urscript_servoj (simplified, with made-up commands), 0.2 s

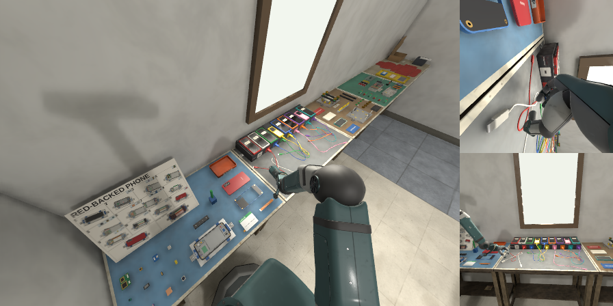R joints -45 57 101 -32 -52, 524 445 38, 64 -3 -77, 9 99 5, 14, tips 17 26 106, 17 67 108, 6 43 74. Torso joints 698. Base. Head 52 50. Camera -12 234 825, 40 51 -77, 79 -62 0
servoj([-0.7920, 0.9883, 1.7677, -0.5625, -0.9120])
rq_move(218)
set_thumb([0.017, 0.026, 0.106])
set_index([0.017, 0.067, 0.108])
set_middle([0.006, 0.043, 0.074])
set_torso([0.698])
set_base([0.000, 0.000, 0.0000])
set_head([0.9080, 0.8726])

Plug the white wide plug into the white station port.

servoj([-0.7870, 1.0280, 1.7050, -0.5080, -0.8653])
rq_move(221)
set_thumb([0.017, 0.028, 0.106])
set_index([0.018, 0.065, 0.107])
set_base([0.000, 0.000, 0.0005])
